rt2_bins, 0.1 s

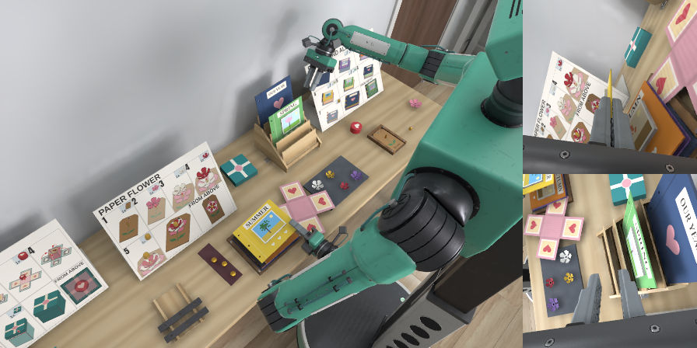R 615 -329 1105, 0 54 -84, 96 -24 -16, 21. L 394 80 897, 99 -17 -4, -7 -19 -98, 1. Base. Camera 112 671 2068, 34 -48 -81, -80 -60 1

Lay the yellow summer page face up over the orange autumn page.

0 137 125 116 125 122 131 207 128 128 128 128 128 128 255 128 128 128
